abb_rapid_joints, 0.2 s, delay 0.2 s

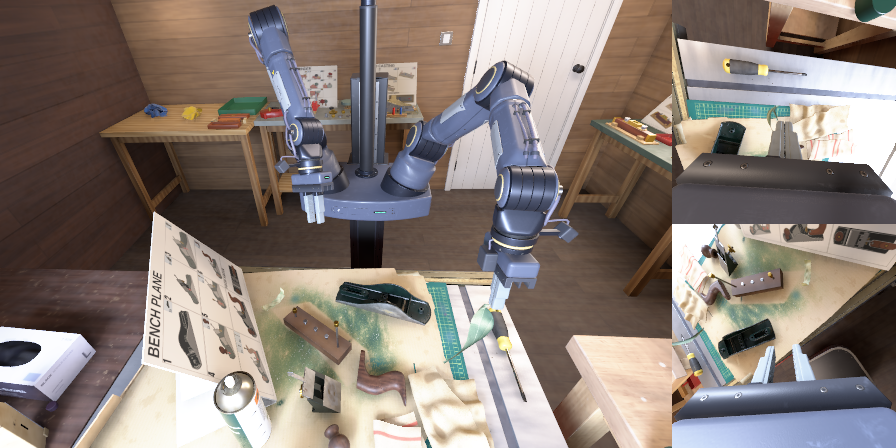R joints -50 13 -29 129 -35 24 80, 399 -109 192, 41 11 -90, -46 -83 -32, 24. L joints 8 45 9 60 -29 67 -80, 641 286 194, 17 1 -98, 98 7 17, 0. Torso joints 584. Base. Camera 1058 63 670, -79 -14 -59, -14 99 -5
T_ROB_R: MoveAbsJ [-49.5,13.4,-29.4,129.2,-35.0,24.1,79.8], vmax, fine, tool0;
T_ROB_R: g_MoveTo 24.4;
T_ROB_L: MoveAbsJ [7.6,45.3,9.2,59.7,-29.2,66.6,-79.5], vmax, fine, tool0;
T_ROB_L: g_MoveTo 0.0;
Set_torso [584.4];
Set_base [0.0,0.0,0.0];

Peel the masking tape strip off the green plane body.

T_ROB_R: MoveAbsJ [-49.6,13.4,-29.4,129.2,-35.0,24.2,79.9], vmax, fine, tool0;
T_ROB_L: MoveAbsJ [8.4,50.9,8.7,55.9,-29.6,64.4,-80.2], vmax, fine, tool0;
T_ROB_L: g_MoveTo 1.6;
Set_base [0.1,0.1,0.0];
